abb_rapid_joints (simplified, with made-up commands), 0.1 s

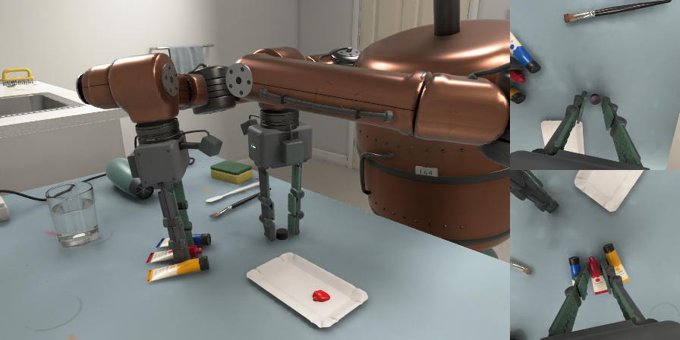R joints 94 39 -56 57 -96 101 -103, 736 -92 26, -7 5 -100, 63 77 0, 30. L joints 100 36 -66 89 -90 96 148, 570 -29 26, 0 0 -100, -96 27 0, 34. Torso joints 172. Camera 994 434 348, -59 -74 -33, -77 63 -4
T_ROB_R: MoveAbsJ [94.4,38.7,-56.1,57.3,-96.1,101.3,-103.1], v10, fine, tool0;
T_ROB_R: g_MoveTo 30.1;
T_ROB_L: MoveAbsJ [99.7,36.2,-66.3,89.2,-89.8,96.2,148.1], v10, fine, tool0;
T_ROB_L: g_MoveTo 34.4;
Set_torso [171.7];

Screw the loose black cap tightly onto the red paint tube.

T_ROB_R: MoveAbsJ [94.3,38.6,-56.2,56.9,-96.2,101.1,-103.4], v20, fine, tool0;
T_ROB_R: g_MoveTo 22.2;
T_ROB_L: MoveAbsJ [99.5,36.2,-66.4,89.2,-89.9,96.1,148.5], v30, fine, tool0;
T_ROB_L: g_MoveTo 11.4;
